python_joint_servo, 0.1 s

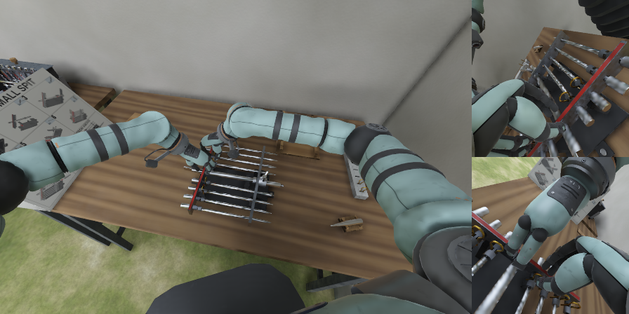R joints 62 43 -62 93 84 -59 19, 514 -54 116, 0 0 -100, 54 84 0, 13, tips 12 27 105, 17 52 105, 3 52 106. L joints 77 33 -79 77 130 -61 -57, 477 -15 105, 14 -7 -99, 44 90 0, 18, tips 12 -24 104, 17 -54 105, 3 -55 105. Torso joints 291. Base. Camera 111 -21 613, 60 -17 -78, -25 -97 2
right.servo_j([1.088, 0.745, -1.091, 1.625, 1.472, -1.035, 0.332])
right.gripper.move(0.013)
right.move_thumb(0.012, 0.027, 0.105)
right.move_index(0.017, 0.052, 0.105)
right.move_middle(0.003, 0.052, 0.106)
left.servo_j([1.337, 0.571, -1.386, 1.348, 2.263, -1.064, -1.001])
left.gripper.move(0.018)
left.move_thumb(0.012, -0.024, 0.104)
left.move_index(0.017, -0.054, 0.105)
left.move_middle(0.003, -0.055, 0.105)
torso.move(0.291)
base.move(0.000, 0.000, 0.000)

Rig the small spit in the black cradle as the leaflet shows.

right.servo_j([1.076, 0.735, -1.095, 1.615, 1.450, -1.023, 0.334])
right.move_thumb(0.013, 0.027, 0.105)
left.servo_j([1.322, 0.563, -1.387, 1.338, 2.251, -1.056, -1.013])
left.move_index(0.017, -0.055, 0.105)
